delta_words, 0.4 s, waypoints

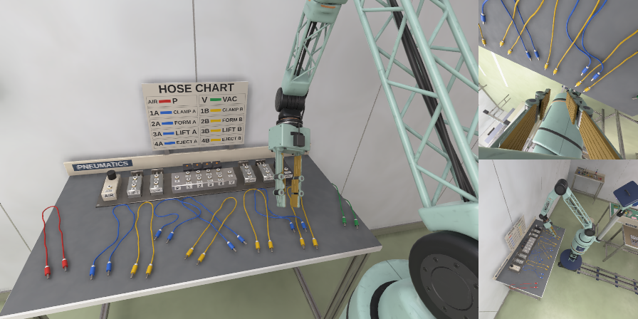R 190 566 616, 0 74 -67, 90 29 32, 45. Base. Camera 721, 3 56 83, 100 -5 0

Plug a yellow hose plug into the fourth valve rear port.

R left 92 down 75 near 38 tipnear 6 cw 12 tipright 19
